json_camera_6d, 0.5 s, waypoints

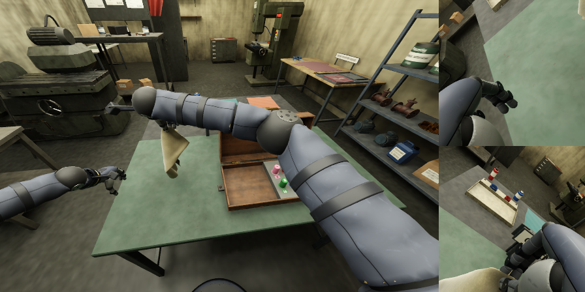R -204 -73 571, -3 59 81, -13 -80 58, 1, tips 15 36 125, 21 52 126, 4 52 126, -13 47 122, -28 49 110. L -441 172 643, 0 74 67, 14 66 -74, 61, tips 15 -9 124, 24 -85 126, 7 -86 125, -10 -40 66, -21 -39 59. Base. Head 0 42. Camera 680, 0 -74 -67
{"right": {"position": [-0.204, -0.073, 0.571], "rotation": [-0.991, 0.090, -0.098, -0.131, -0.804, 0.580], "gripper": 0.001, "thumb": [0.015, 0.036, 0.125], "index": [0.021, 0.052, 0.126], "middle": [0.004, 0.052, 0.126], "ring": [-0.013, 0.047, 0.122], "little": [-0.028, 0.049, 0.110]}, "left": {"position": [-0.441, 0.172, 0.643], "rotation": [0.991, -0.088, 0.104, 0.136, 0.662, -0.737], "gripper": 0.061, "thumb": [0.015, -0.009, 0.124], "index": [0.024, -0.085, 0.126], "middle": [0.007, -0.086, 0.125], "ring": [-0.010, -0.040, 0.066], "little": [-0.021, -0.039, 0.059]}, "base": [0.000, 0.000, 0.000], "head": [0.003, 0.733]}

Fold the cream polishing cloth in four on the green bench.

{"right": {"position": [-0.188, -0.079, 0.579], "rotation": [-0.910, 0.271, -0.313, -0.401, -0.761, 0.510], "gripper": 0.000, "thumb": [0.016, 0.050, 0.120], "index": [0.020, 0.044, 0.122], "middle": [0.005, 0.047, 0.123], "ring": [-0.013, 0.047, 0.122], "little": [-0.027, 0.049, 0.110]}, "left": {"position": [-0.441, 0.172, 0.643], "rotation": [0.991, -0.088, 0.104, 0.136, 0.662, -0.737], "gripper": 0.062, "thumb": [0.015, -0.009, 0.124], "index": [0.024, -0.085, 0.125], "middle": [0.007, -0.086, 0.125], "ring": [-0.010, -0.040, 0.066], "little": [-0.021, -0.039, 0.059]}, "base": [0.000, 0.000, 0.000], "head": [0.005, 0.733]}
